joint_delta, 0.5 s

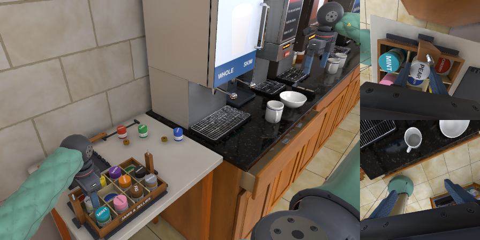R joints 148 89 -121 122 -74 112 -143, 508 -538 329, 0 0 -100, 0 -100 0, 110. L joints 78 74 -81 119 86 -89 -35, 639 425 62, 0 0 -100, 98 18 0, 42. Torso joints 683. Base. Camera 6 503 717, 70 -48 -53, -58 -82 -2

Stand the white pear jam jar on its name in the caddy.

L493500498499494507499492 B500500500
